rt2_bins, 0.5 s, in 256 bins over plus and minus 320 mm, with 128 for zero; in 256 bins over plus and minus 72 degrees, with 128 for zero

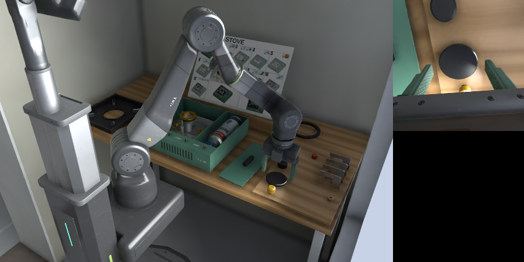R 351 -387 48, 0 1 -100, -1 -100 -1, 88. Base. Camera -581 -654 829, 71 45 -55, 53 -85 -1

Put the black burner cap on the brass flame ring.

0 128 128 121 128 128 128 103 128 128 128
